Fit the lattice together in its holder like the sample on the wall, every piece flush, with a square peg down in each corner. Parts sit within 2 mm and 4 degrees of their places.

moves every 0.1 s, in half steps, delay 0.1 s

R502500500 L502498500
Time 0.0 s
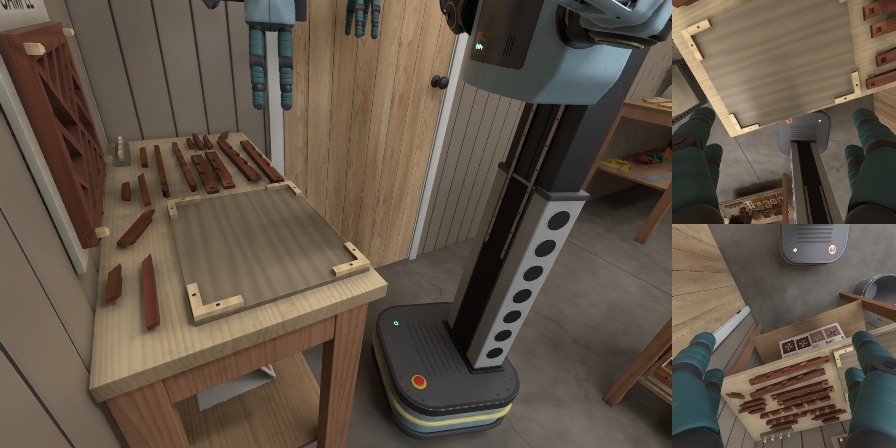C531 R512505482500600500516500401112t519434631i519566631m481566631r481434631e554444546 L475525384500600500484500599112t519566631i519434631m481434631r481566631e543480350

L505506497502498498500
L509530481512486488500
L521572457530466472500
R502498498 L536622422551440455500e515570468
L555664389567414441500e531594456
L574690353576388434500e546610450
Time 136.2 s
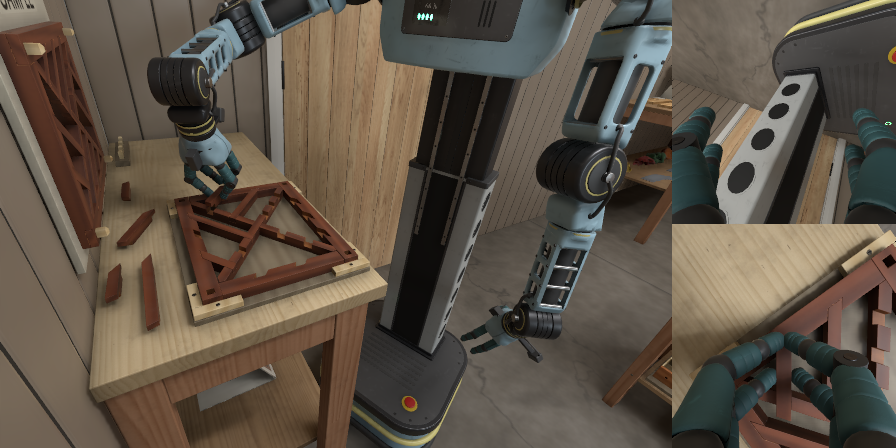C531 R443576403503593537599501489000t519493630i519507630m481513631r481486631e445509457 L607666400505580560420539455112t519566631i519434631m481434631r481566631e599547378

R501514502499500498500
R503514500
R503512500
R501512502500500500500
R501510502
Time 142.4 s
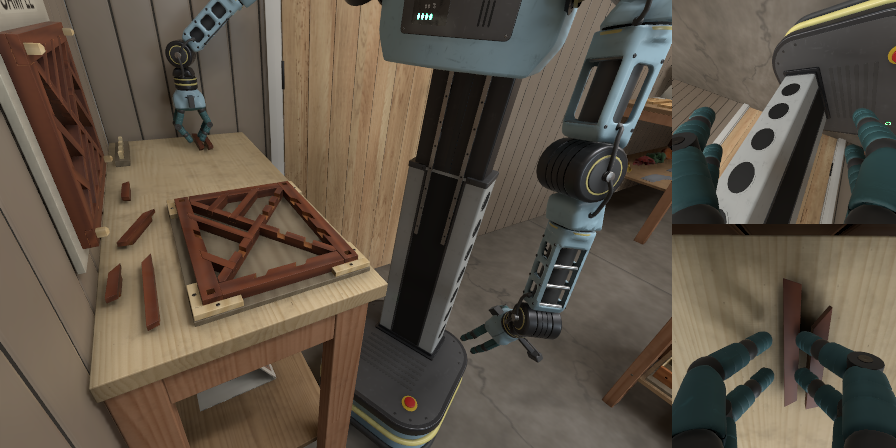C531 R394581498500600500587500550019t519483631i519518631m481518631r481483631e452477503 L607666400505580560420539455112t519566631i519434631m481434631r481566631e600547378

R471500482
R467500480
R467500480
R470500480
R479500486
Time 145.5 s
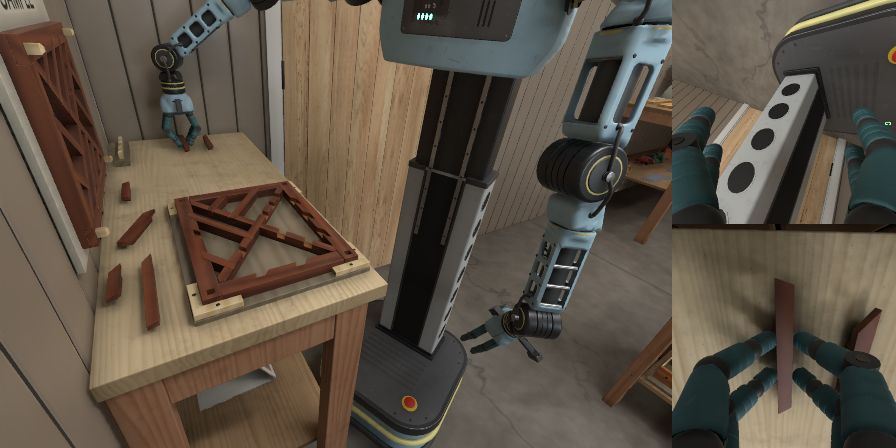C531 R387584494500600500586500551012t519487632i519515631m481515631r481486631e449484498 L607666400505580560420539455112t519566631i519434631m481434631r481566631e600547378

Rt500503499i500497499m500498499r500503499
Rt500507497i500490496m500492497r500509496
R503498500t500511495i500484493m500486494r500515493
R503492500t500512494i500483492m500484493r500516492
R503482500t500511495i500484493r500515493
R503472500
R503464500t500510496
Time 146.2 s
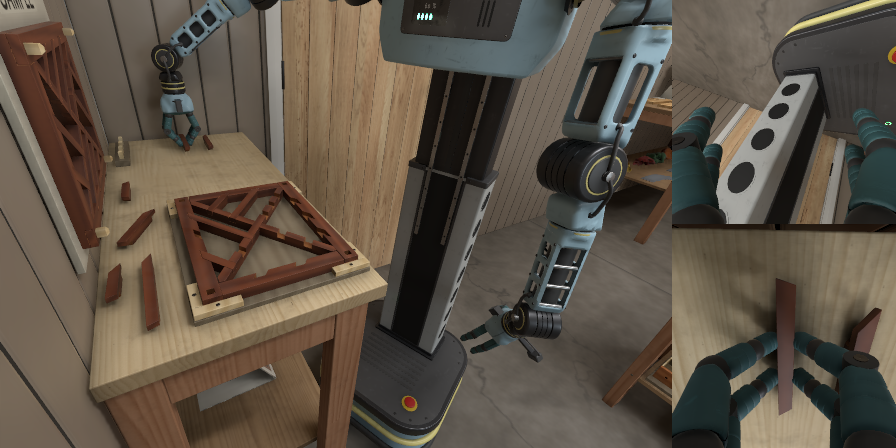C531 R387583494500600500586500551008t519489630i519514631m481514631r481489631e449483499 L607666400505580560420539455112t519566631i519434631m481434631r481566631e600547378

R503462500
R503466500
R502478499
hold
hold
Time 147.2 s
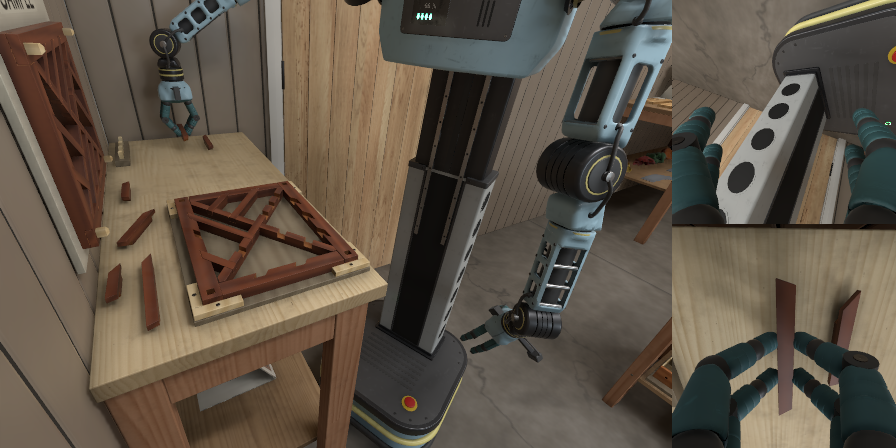C531 R391574489500600500587500549008t519489631i519514631m481514630r481489631e452476503 L607666400505580560420539455112t519566631i519434631m481434631r481566631e600547378

R585482377500518500500
R593488365497518500500e510486510
R597494360497520500500
R596496358497520500500
R596496358499520498500
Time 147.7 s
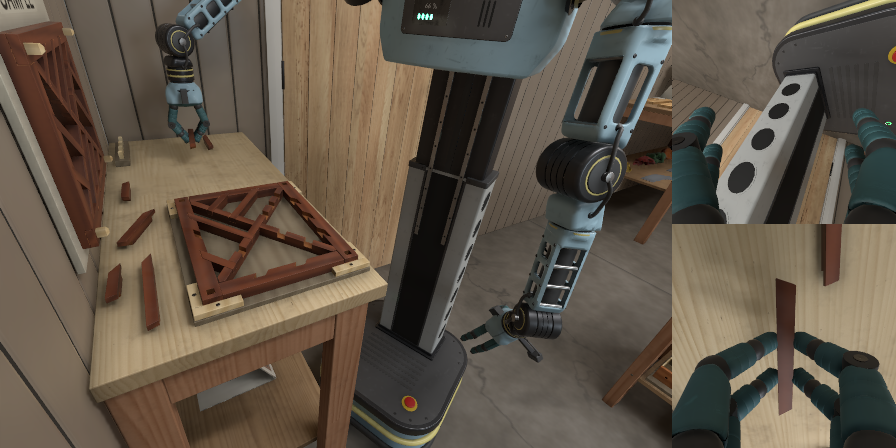C531 R407572465499600500592501538008t519489631i519514631m481514630r481489631e455472505 L607666400505580560420539455112t519566631i519434631m481434631r481566631e599547378

R596496358499518498500
R597496360499518498500
R597496360499518498500
R597496360499520498500
R597496360500520500500
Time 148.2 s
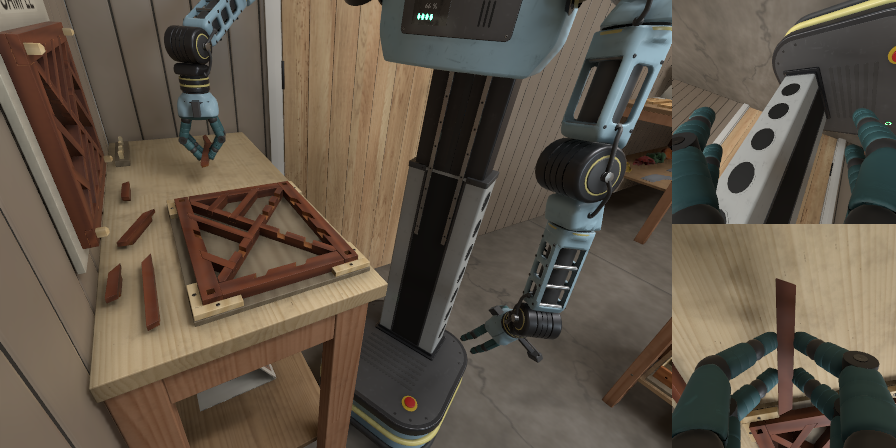C531 R426571436500600500597500526008t519489631i519514631m481514630r481489631e450479500 L607666400505580560420539455112t519566631i519434631m481434631r481566631e599547378

R597496360498520501500
R595498361498520501500e471578406
R595496361497518500500
R595496361499518498500
R598496362500518500500
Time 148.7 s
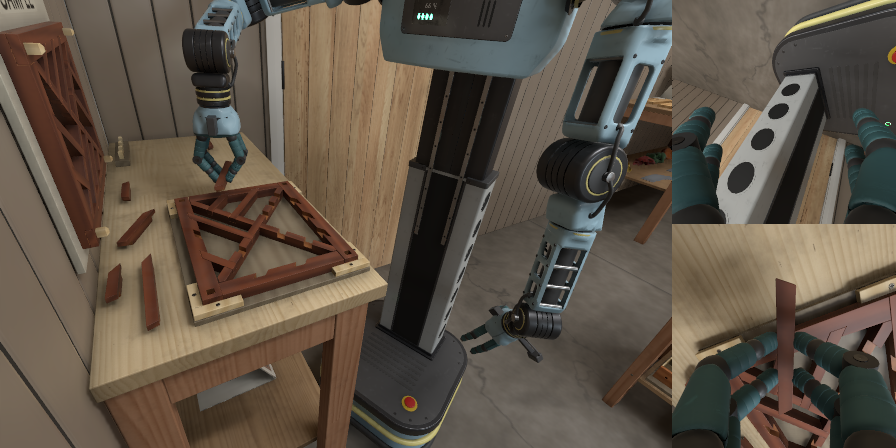C531 R445571407500600500599500512008t519489631i519514631m481514630r481489631e444495483 L607666400505580560420539455112t519566631i519434631m481434631r481566631e599547378

R598496362500520500500
R596496363498520501500
R596498363498520501500
R596502366497518500500t500509497i500483493m500484493
R591508372497518500500
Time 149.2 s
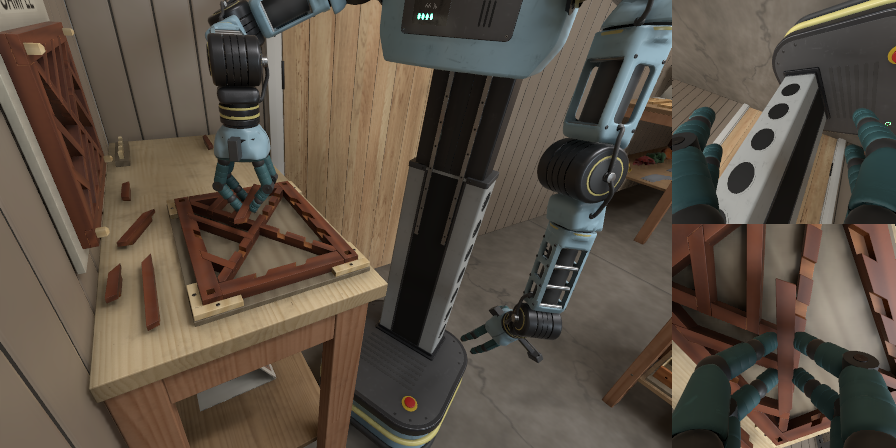C531 R466571375500600501600500496008t519489631i519514631m481514630r481489631e447511449 L607666400505580560420539455112t519566631i519434631m481434631r481566631e600547378

R574518396497514500500
R553524424498510501500
R531520458
hold
hold
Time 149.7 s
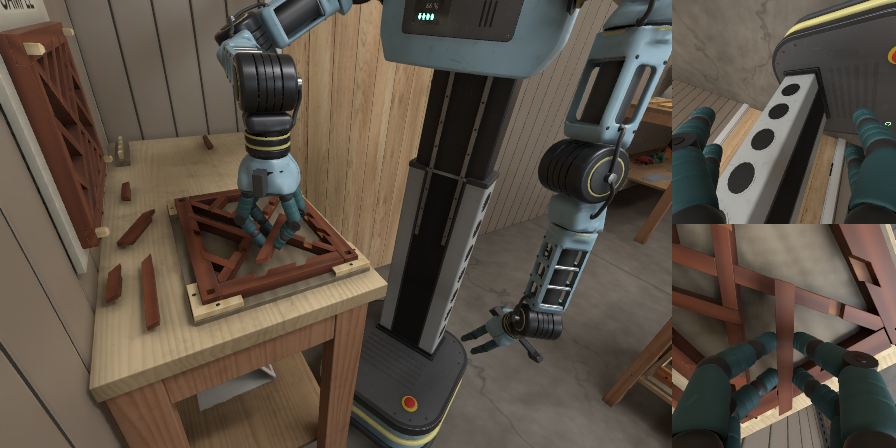C531 R477574360500600501599500489009t519489631i519513631m481513630r481489631e455514433 L607666399505580560420539455112t519566631i519434631m481434631r481566631e600547378

R500502503
hold
hold
hold
hold
R498498504
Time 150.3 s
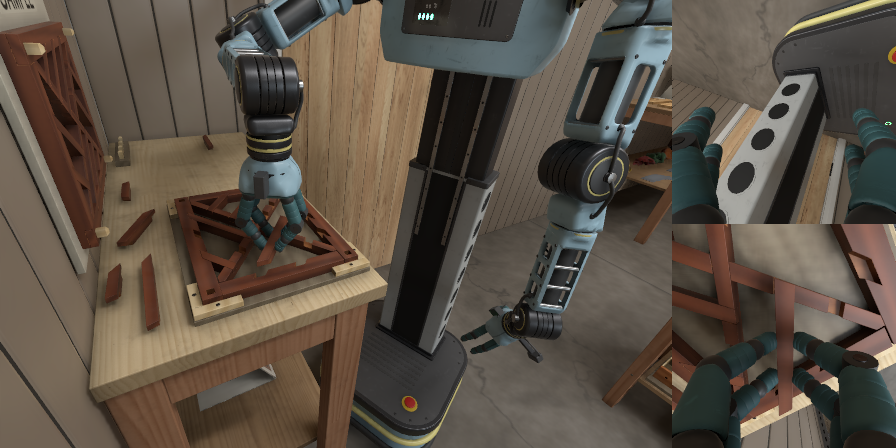C531 R477575360500600500599500490009t519489631i519513631m481513630r481489631e455515433 L607666400505580560420539455112t519566631i519434631m481434631r481566631e600547378

hold
hold
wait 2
R498504501500504500500
R497508500
R498510501500504500500
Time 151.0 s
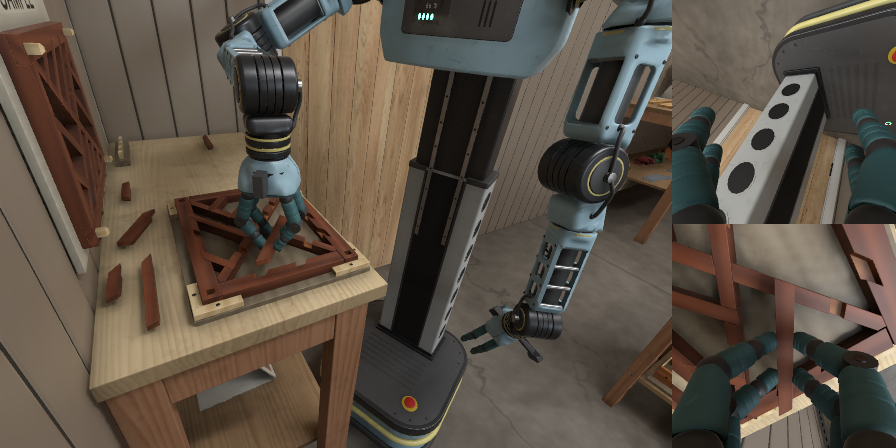C531 R477575360500600500599500489009t519489631i519513631m481513630r481489631e455515433 L607666400505580560420539455112t519566631i519434631m481434631r481566631e600547378

R500510500
R501510502
R501512502
R501512502
R501514502
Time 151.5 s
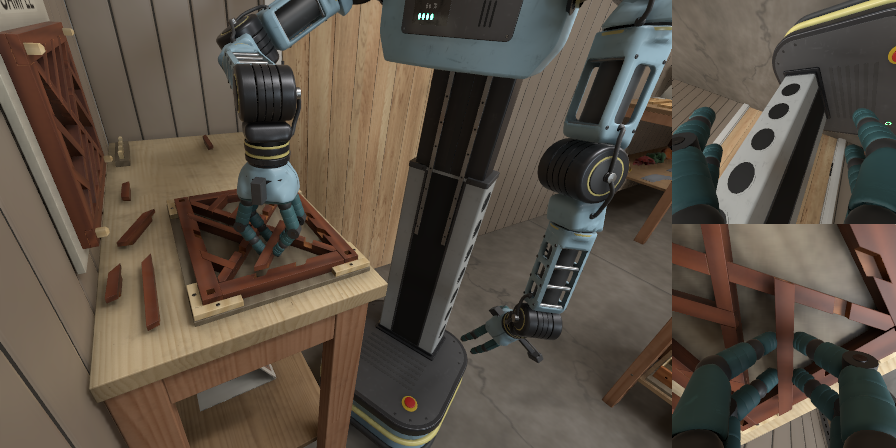C531 R476578360500600500599500487009t519489631i519513631m481513630r481489631e456516433 L607666400505580560420539455112t519566631i519434631m481434631r481566631e600547378

R500514503
R500514503
R500512503
R501512502
R501510502
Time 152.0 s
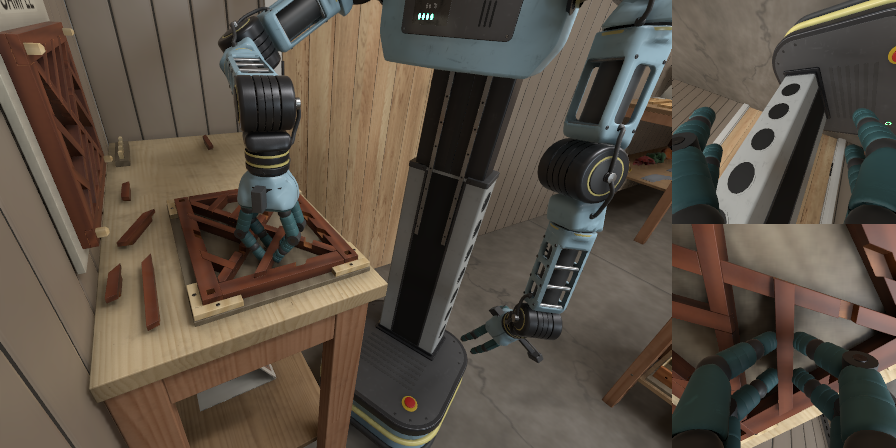C531 R476580360500600500599500487009t519489631i519513631m481513630r481489631e456516433 L607666400505580560420539455112t519566631i519434631m481434631r481566631e600547378

R501508502
hold
hold
hold
R501500502t500508497i500487495m500488495r500511496
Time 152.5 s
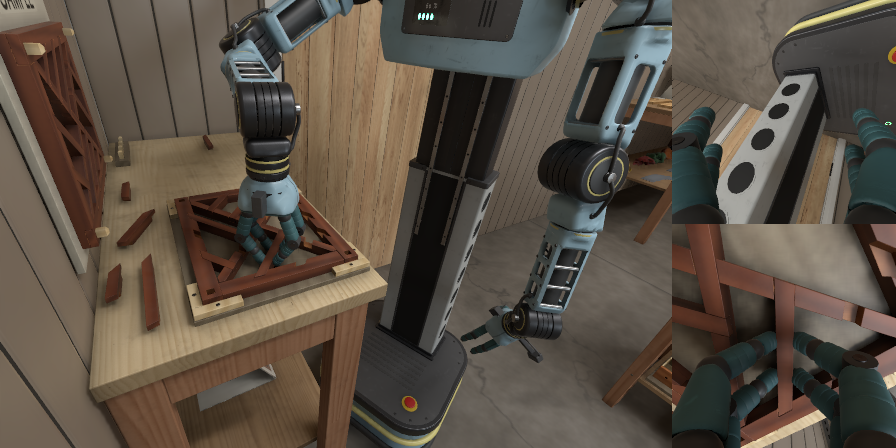C531 R476582360500600500599500487009t519488631i519513631m481513630r481488631e457517433 L607666400505580560420539455112t519566631i519434631m481434631r481566631e600547378

Rt500503499i500496499m500496499r500504499
Rt500499500i500501500m500501500r500499500
Rt500497500i500503500m500503500r500497500
Rt500497500i500503500m500504500r500497500
hold
Rt500497500i500501500m500501500
Rm500499500r500499500
R501496502m500499500r500499500
R501482502r500499500
R499466506i500501500m500501500r500498500
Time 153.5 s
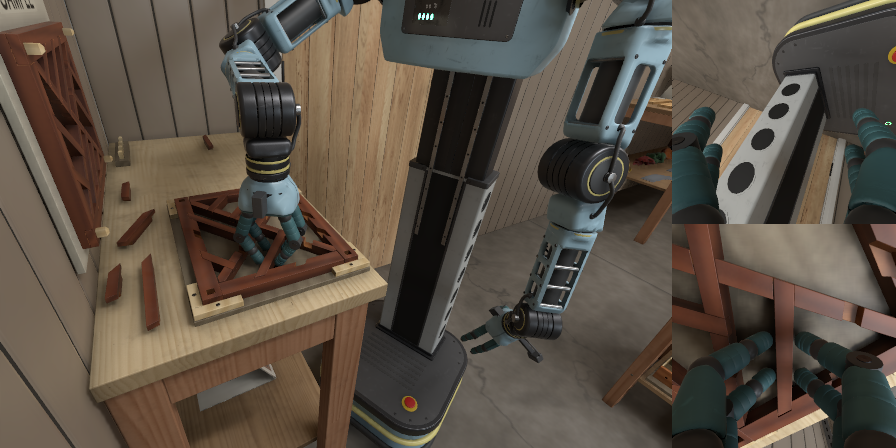C531 R476582360500600500599500487018t519483631i519517631m481517631r481484631e457517433 L607666400505580560420539455112t519566631i519434631m481434631r481566631e600547378

R492458519501498502500
R480458540504496502500
R463466574507490502500
R446472607508486504500
R433480632511482504500
